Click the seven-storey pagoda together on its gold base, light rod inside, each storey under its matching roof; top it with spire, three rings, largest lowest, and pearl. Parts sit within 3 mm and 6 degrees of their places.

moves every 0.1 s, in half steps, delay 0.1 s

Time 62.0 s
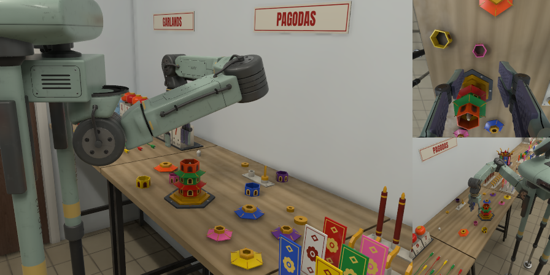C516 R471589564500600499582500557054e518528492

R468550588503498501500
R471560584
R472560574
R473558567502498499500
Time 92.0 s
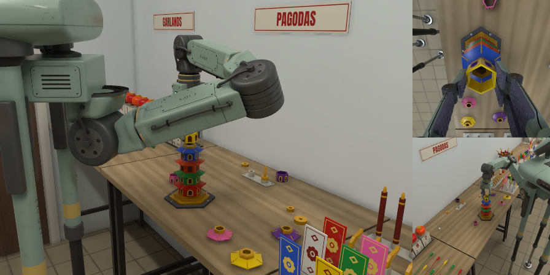C516 R485573528500600500583500555041e524529448

R500524500
R502524499501500502500
R502524499
R502530499
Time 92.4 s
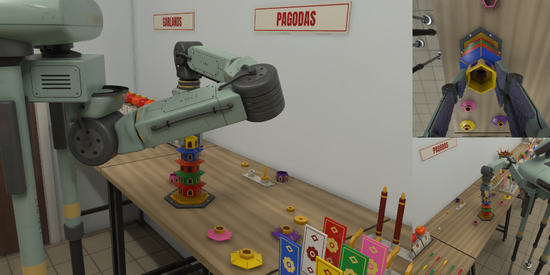C516 R485577529500600501583500555041e524531448

R502530499
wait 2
R501520502
R501510502
R500504500
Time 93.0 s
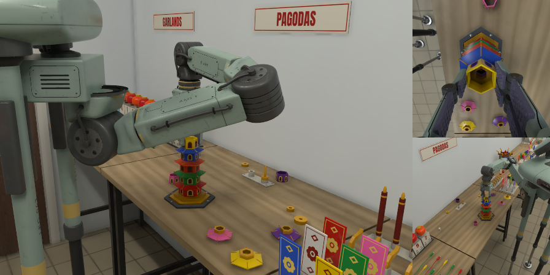C516 R485577529500600500583500555041e524531448

R500500500500500500512
hold
hold
hold
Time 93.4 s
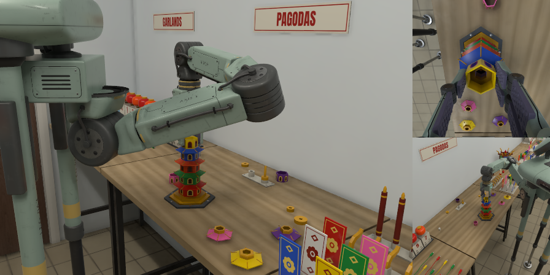C516 R485577529500600500583500555046e524530449

R500496500
R500486500
R501474497500500500492
R505464488500498500500
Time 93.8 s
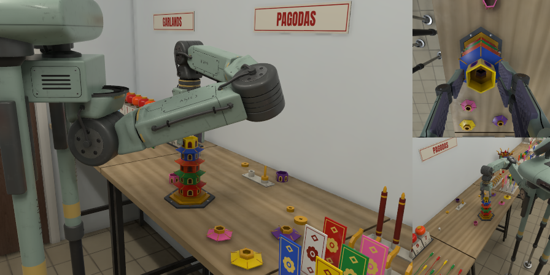C516 R485576529500600500583500555053e524530448

R511462477500496500500
R521480449500492500500
R531506424500490500500e479510405
R537528410498488501500e469518386
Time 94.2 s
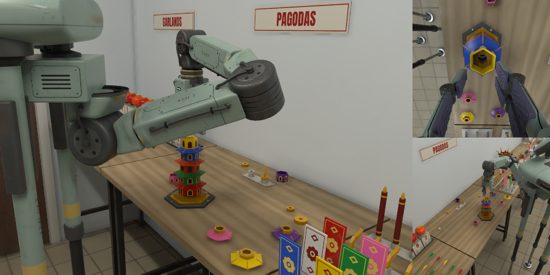C516 R489570521500600500581500559045e521530436

R537540405498486501500e455518379
R536548408500486500500e449528385
R536546410499488498500e439520392
R538548407497486499500e432526396
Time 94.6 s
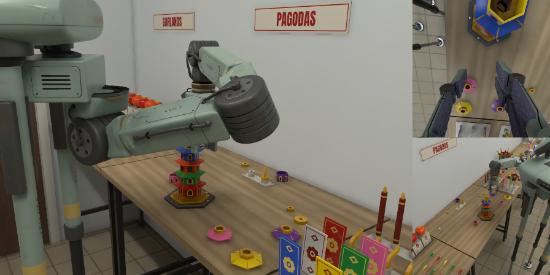C516 R496577503500600500576500566045e514534416

R537546410498486501500e423520405
R536546412500488500500e421530414
R537546410499488498500
R537546410499486498500e418538431
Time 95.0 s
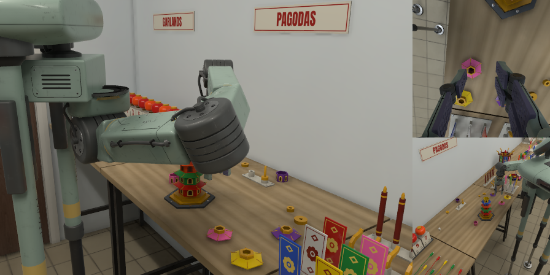C516 R506589481499600500568500573045e493544390

R538546407498486501500e410518438
R536546408497486499500e417524450
R537546410499486498500
R536544415499488498500
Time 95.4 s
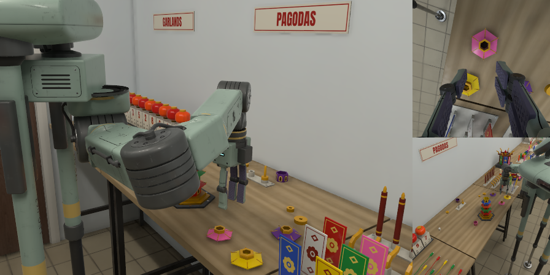C516 R513598463499600500561500579045e479548380

R530538427499490498500
R523526448497492499500
R515516468498494501500
R509508487
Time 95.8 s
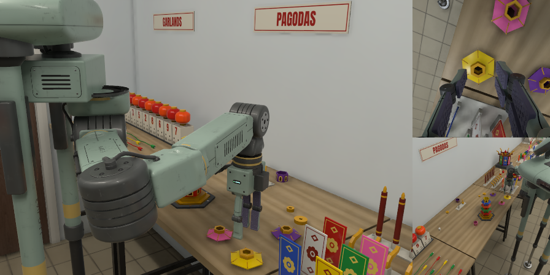C516 R520606447500600500554500584045e467556375

R503502496
hold
hold
R500512500
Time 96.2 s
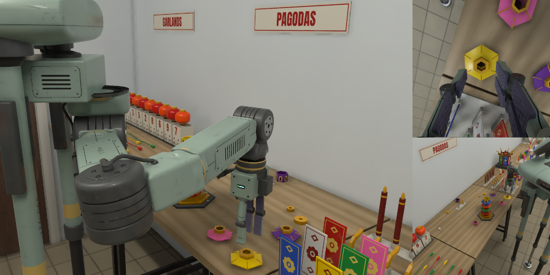C516 R521607445499600500553501585045e466556374

R500524500499500498500
R500538500501502497500
R500544500
R500536500
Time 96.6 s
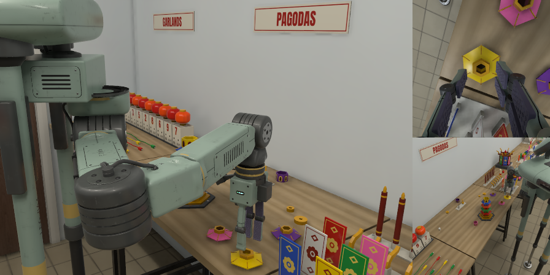C516 R521612445500600500554500584045e466559374

R501522502
R500510500
hold
hold
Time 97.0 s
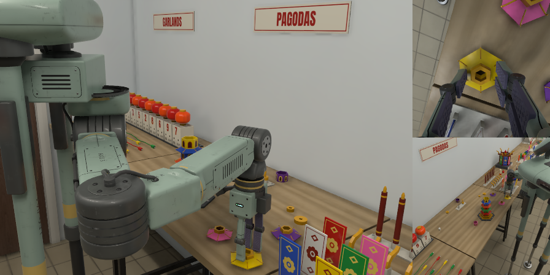C516 R521618445500600500554500584045e465562374

R500500500500500500460
R500500500500500500460
R500500500500500500460
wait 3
R500500500500500500460
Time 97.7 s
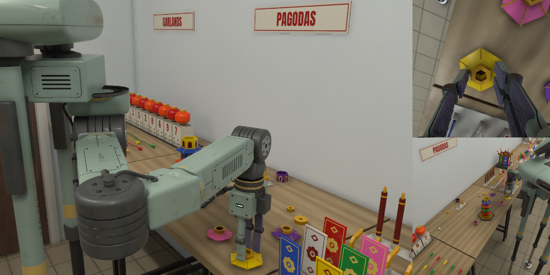C516 R521618445500600500554500584033e465562374

hold
hold
hold
hold
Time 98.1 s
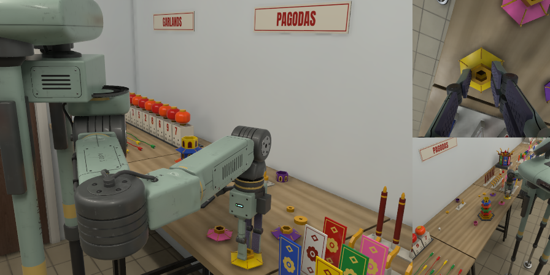C516 R521618445500600500554500584031e465562374

hold
hold
hold
R500488500
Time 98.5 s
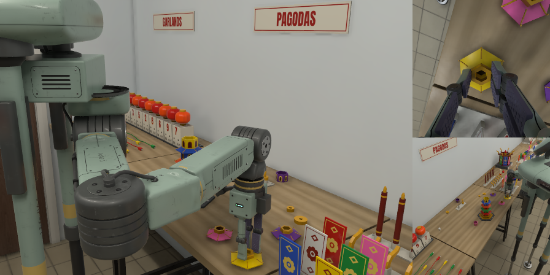C516 R521618445500600500554500584031e465562374

R499470503
R496448513500502500500
R488432529500504500500
R478430554498508501500
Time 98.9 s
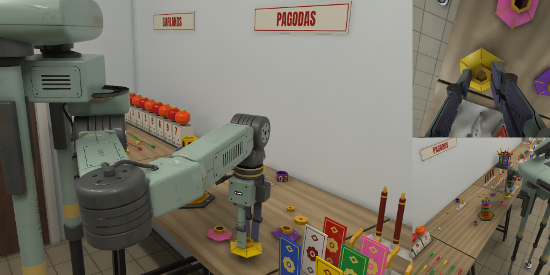C516 R520609447501600500555499584031e466558374

R469440576499510503500
R464444585501512502500
R464444588503512501500
R465444587503512501500
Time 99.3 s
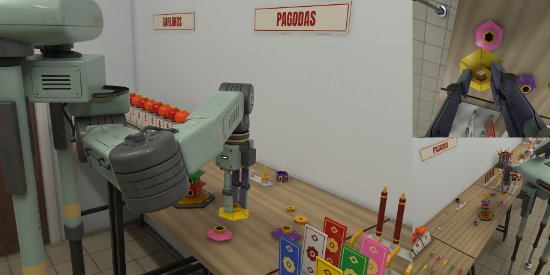C516 R513596463501600499561500579031e478547380

R464442590501514502500
R464444588501514502500
R463444586501512502500
R464444588501512502500
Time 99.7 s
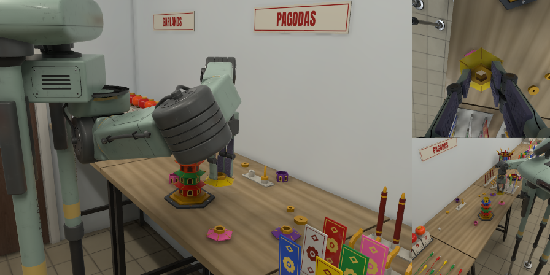C516 R505583482500600499569501573031e492534392

R464444590502514499500e552438581
R465444587502514499500e559464587
R464446588503512501500e564482596
R463456595501512502500e563486607
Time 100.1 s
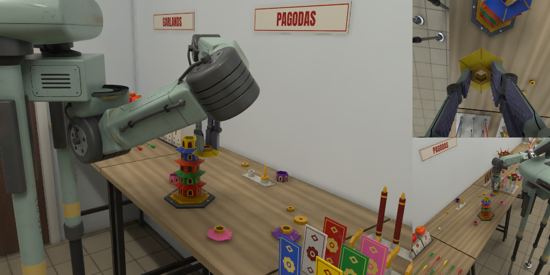C516 R497570501501600499576500565031e504521410

R463468595501514502500e558494614
R463484590500514500500e544490610
R466498580502510499500e535502601
R474502560502506499500e524506575
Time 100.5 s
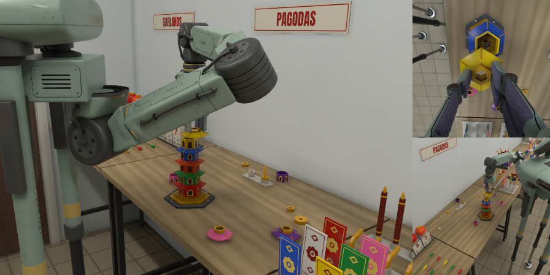C516 R488565521500600499582500558031e516518434

R486504539503504501500
hold
R499502503
R500502500500500500500
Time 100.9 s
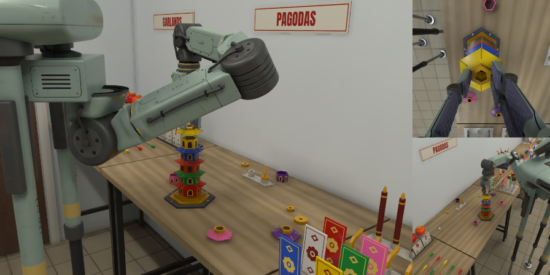C516 R485565528500600500583500556031e519518445

hold
hold
R501506502
R504512503
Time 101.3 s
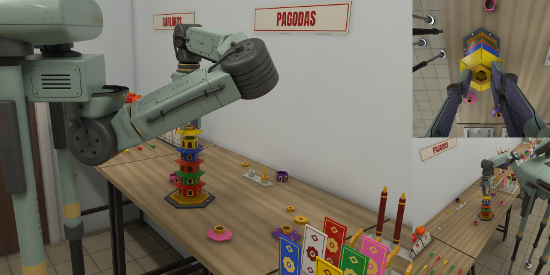C516 R485565528500600500583500556031e519518446

R501516502
R500518500
R502522499
R502522499
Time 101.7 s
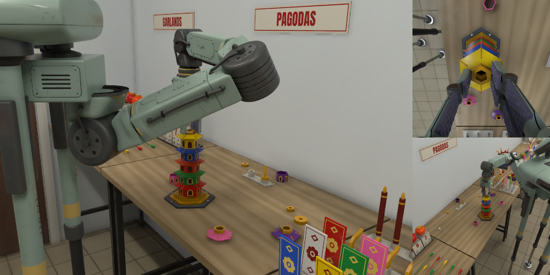C516 R485570529500600500583500556031e520520446

R500524500
R502530499
R502530499
hold
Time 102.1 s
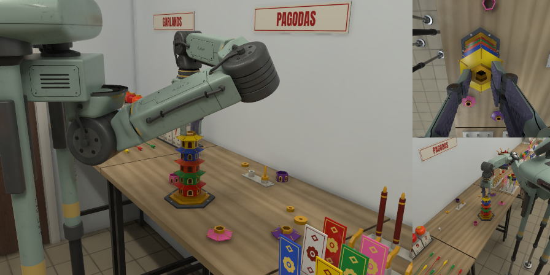C516 R485570529500600501583499556031e520520446

hold
R502518499
R502508499
R502502499
R500500500497500499511
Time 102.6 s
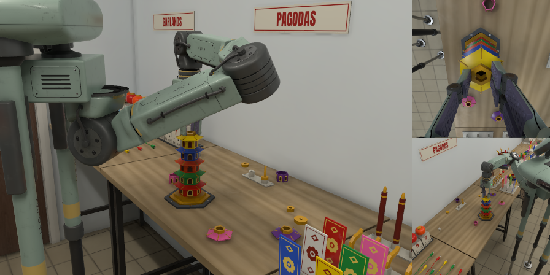C516 R485570529500600500583500556031e520520446

R500498500
hold
R500498500500500500500
hold
